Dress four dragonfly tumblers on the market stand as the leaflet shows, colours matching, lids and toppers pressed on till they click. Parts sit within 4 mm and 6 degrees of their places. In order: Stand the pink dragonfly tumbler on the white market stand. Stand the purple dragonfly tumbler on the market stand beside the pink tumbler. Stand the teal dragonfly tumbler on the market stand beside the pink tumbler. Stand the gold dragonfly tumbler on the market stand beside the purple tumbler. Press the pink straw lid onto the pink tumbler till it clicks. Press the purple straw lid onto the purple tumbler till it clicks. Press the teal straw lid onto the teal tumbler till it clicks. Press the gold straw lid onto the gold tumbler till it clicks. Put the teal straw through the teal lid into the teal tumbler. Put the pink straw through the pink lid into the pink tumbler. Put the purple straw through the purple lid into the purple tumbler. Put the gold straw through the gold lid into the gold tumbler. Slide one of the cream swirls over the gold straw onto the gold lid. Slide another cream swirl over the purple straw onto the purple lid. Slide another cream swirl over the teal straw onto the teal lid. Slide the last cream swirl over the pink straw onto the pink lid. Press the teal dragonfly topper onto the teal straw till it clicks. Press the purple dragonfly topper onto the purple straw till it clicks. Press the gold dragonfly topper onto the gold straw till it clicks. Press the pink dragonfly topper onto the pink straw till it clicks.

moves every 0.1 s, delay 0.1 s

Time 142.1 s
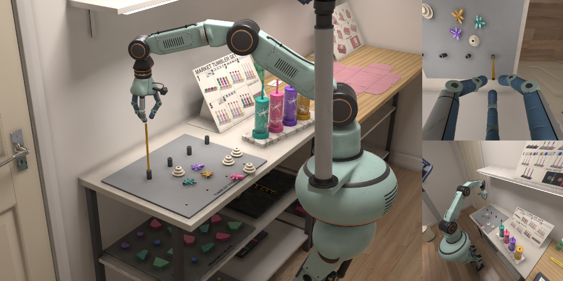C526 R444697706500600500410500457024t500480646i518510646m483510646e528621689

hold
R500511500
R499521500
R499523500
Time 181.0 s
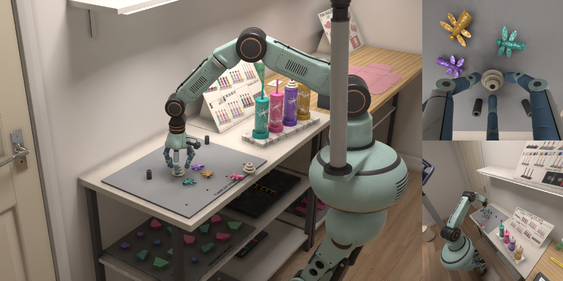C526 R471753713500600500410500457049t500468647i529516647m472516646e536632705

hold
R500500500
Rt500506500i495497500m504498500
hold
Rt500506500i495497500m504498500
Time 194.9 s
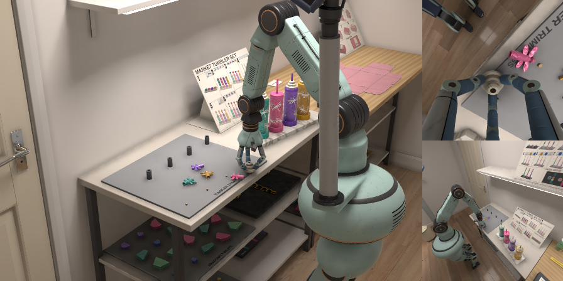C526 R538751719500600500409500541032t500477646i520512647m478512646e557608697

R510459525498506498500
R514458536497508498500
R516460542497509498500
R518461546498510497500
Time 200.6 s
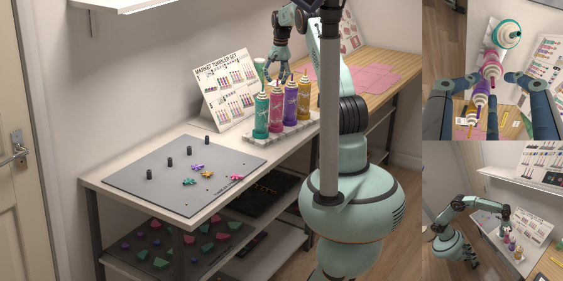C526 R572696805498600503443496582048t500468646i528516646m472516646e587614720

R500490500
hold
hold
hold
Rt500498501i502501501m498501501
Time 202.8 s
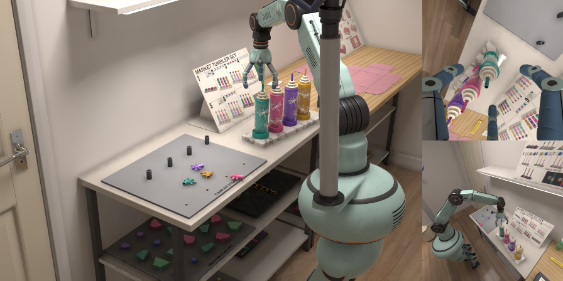C526 R550697786502600499417502555107t500436647i552530647m448530647e577606710

R463516461497475500500t500508500i490494500m510494500
R465518461498477500500t500508500i490494497m510494497
R467519460498478500500t500508500i490494493m510494493
R468519460498479500500t500508500i490494489m511494488
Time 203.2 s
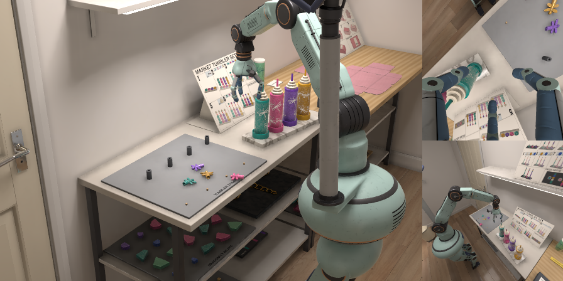C526 R534704770504600497402505521082t500446647i540523646m460523646e570604703

R468519461498479500500t500510497i495497493m504498494
R468520460498479501500t500512492i496498494m503498494
R469521459498479501500t500512490i497498496m502499496
R470521459498478501500t500510491i499500499m501500499
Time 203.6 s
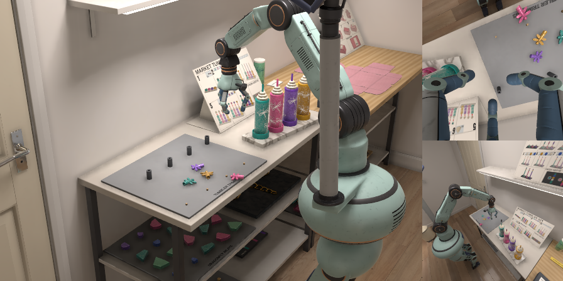C526 R521711754506600496400506492060t500456645i530517637m470518637e562604697

R471521459499478501500t500505499i496498498m504498498
R470522459499478502500t500497503i499500499m501499499
R471522459499478502500t500499499
R472523458499477502500t500502496i500500499m500500499
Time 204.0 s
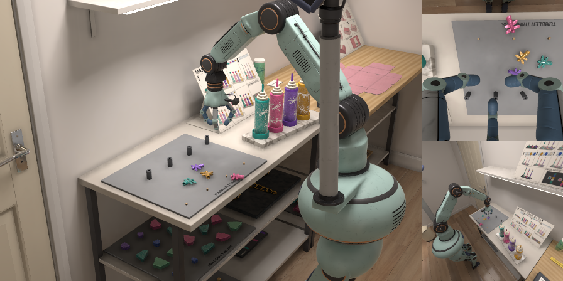C526 R507722734506600497410504457048t500466638i527516633m473516633e554605691

R472523459500476502500t500503495i501500500m499500500
R473525459500476503500i501500500
R474526460500476503500
R474528460500476503500
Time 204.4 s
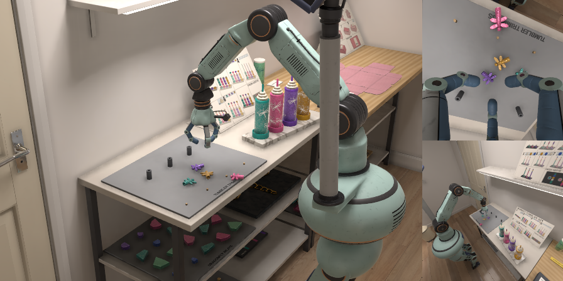C526 R494732716504600498431502428047t500468633i527516633m472516633e545609685

R476532464500477502500
R479535467501479502500
R486531478501486502500
R494524489500494502500
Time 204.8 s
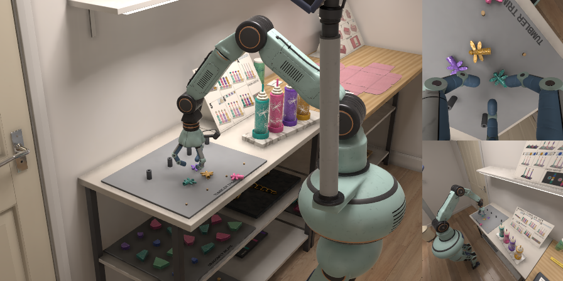C526 R484746700502600500460501409048t500468633i528516633m472516633e535617679

R499515497499498501500
R500505500
hold
hold
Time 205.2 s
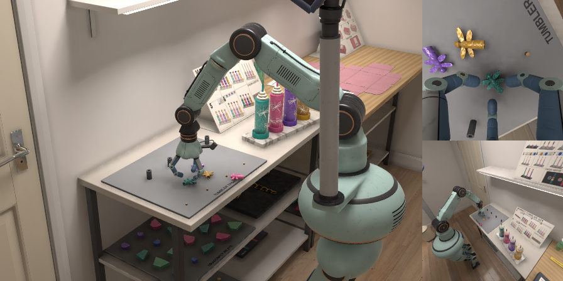C526 R482753698500600500465500406048t500468633i528516633m472516633e532621679

R500509500
R500517501
R499519501
R499516501
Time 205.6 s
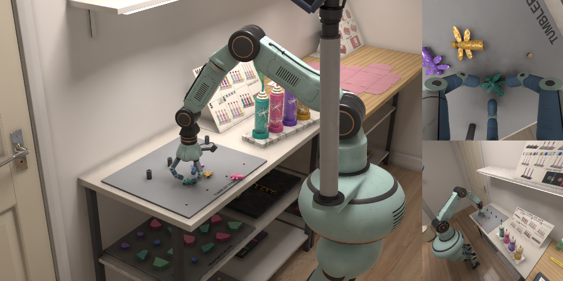C526 R482757698500600500465500406048t500468633i528516633m472516633e530624679

R500509500
hold
hold
R500501500500501500500
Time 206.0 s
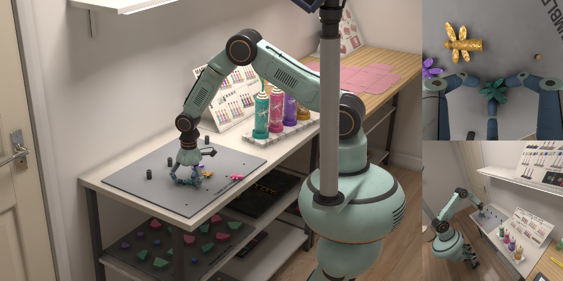C526 R482760698500600500465500406048t500468633i528516633m472516632e529627680

Rt500504500i496498500m504498500
hold
Ri496498500m504498500
Rt500504500i496498500m504498500
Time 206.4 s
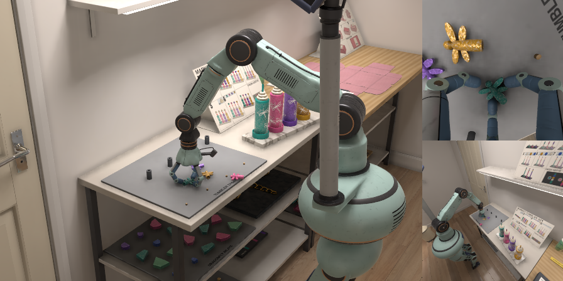C526 R482760698500600500464500407043t500471633i526515632m474515632e529627680

Rt500506500i496498500m504498500
Ri496498500m504498500
Ri496498500m504498500
Rt500502500i501500500m499500500
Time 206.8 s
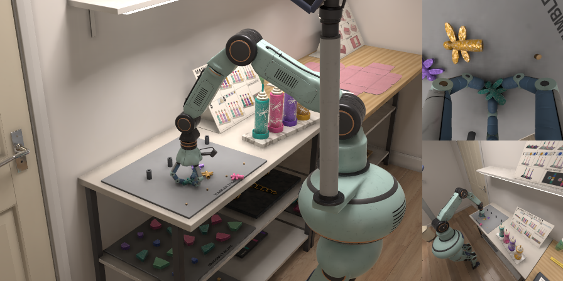C526 R482760698500600500464500407034t500476632i522513632m478513632e529627680

Rt500500499i497498498m503498498
Rt500505496i490494494m510495494
Rt500510494i483491490m516491490
Rt500511494i483491490m517491490
R500499500t500511495i483491490
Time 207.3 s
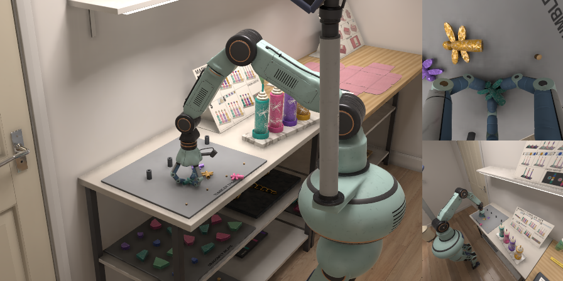C526 R482761698500600500464500407028t500478631i520511631m480510631e529627680

Rt500509496i485493492m514494493
Rt500507497i489494494m511496495
hold
Rt500507496m512496494
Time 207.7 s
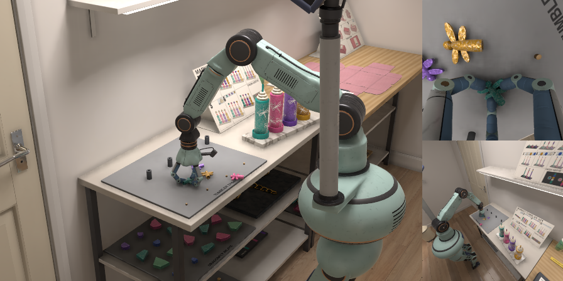C526 R482760698500600500464500407027t500479632i519511631m481509631e529627680

R500499500
R500492500
R501484500
R502479502500503501500
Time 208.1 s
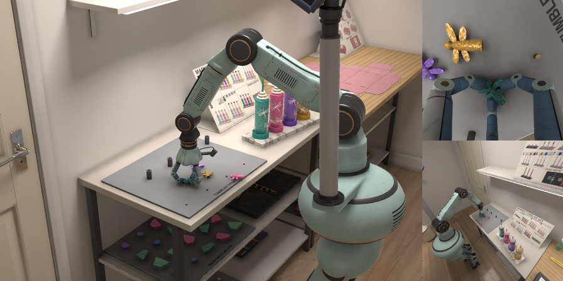C526 R482759698500600500464500407027t500479632i520510632m481510631e529626680

R503477505499507502500
R508475511497516503500
R512473518496524505500
R514474522494529507500
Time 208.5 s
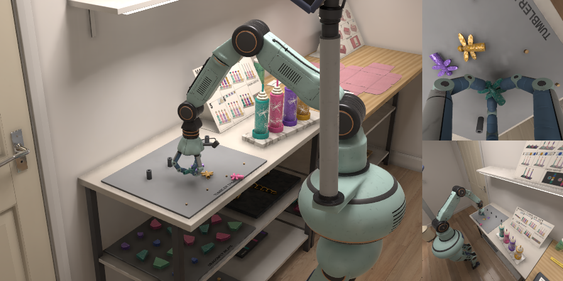C526 R483751699498600499457498410027t500479632i520510632m481510631e535618680

R515476523493532507500
R515478523493533506500
R515479522493533506500t500508495i486493492m514495492
R515481521493532506500t500510494i485492491m515494491
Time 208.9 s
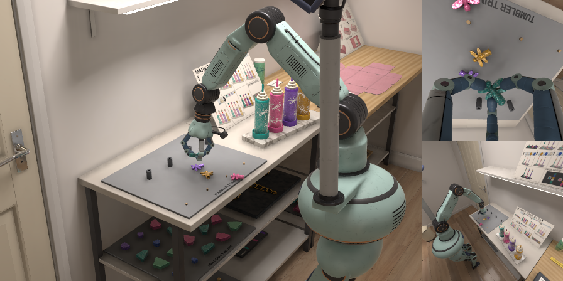C526 R489738710485599493419484443027t500479632i520510632m481510631e546609685

R515482521492532505500t500511493i483491489m517493489
R515483521491532505500
R515483521491532506500t500512494i482490489m518492490
R516483521491532506500
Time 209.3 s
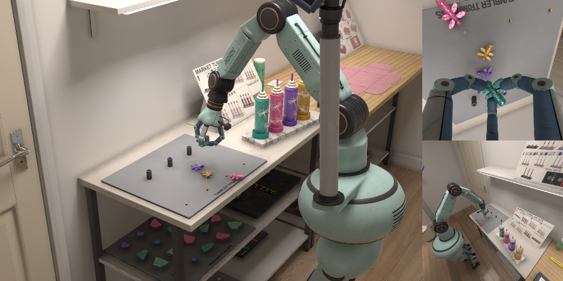C526 R496730719473596492405472490026t500480631i519510631m481510631e555603688

R515484520490532506500
R515485520489531506500
R515484521489531507500
R516484521489531507500t500512493i481490488m518492489
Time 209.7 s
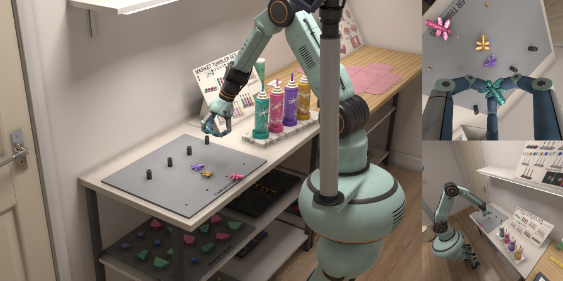C526 R501724727462592494412466533026t500480632i520510632m482509632e564598690

R517484520488530508500
R516485520487530509500
R516485521487530509500
R517485520487529509500
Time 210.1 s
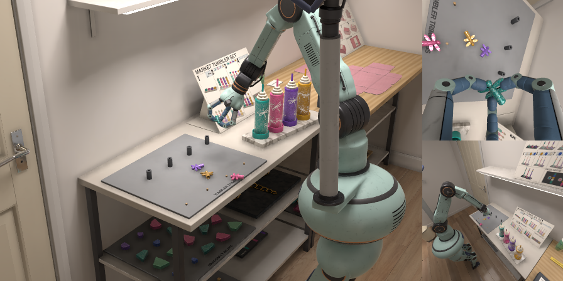C526 R509716737448585499447468578025t500480632i520510632m482509632e572595691

R517484521487529511500
R517484521486528512500
R518485521486527513500
R518485521486527514500
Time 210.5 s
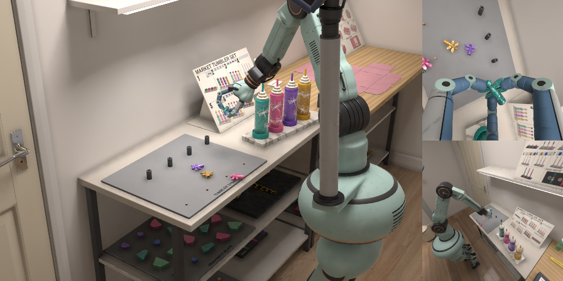C526 R516709746436577508490482598025t500480632i520510632m482509632e578593692

R519484522486526515500
R519484522486525516500
R520483523486525518500i480490488m519493488
R520483524486524519500
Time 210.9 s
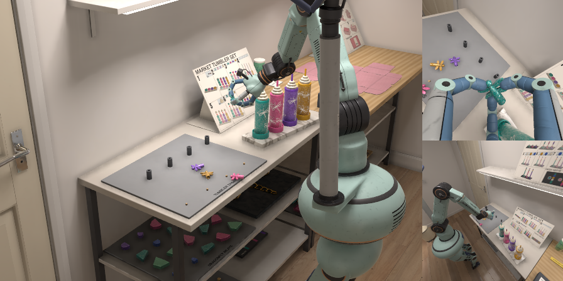C526 R524702756426564520530506595025t500480632i520510632m482509632e584592693

R521484524486523521500
R521484524487522522500
R522483525488521523500
R523483525489520525500
